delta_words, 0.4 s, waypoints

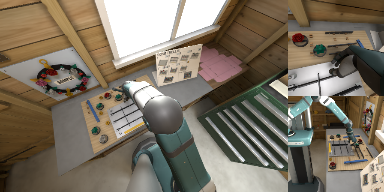R -148 703 323, -32 87 -38, 22 46 86, 16, tips 15 31 125, 24 62 125, 7 62 125. Base. Head 63 63. Camera 1585, 0 89 46, 100 0 0

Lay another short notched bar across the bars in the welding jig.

R right 6 away 60 tipaway 15 ccw 24 tipright 3t500500500i500500500m500500500 B500500500
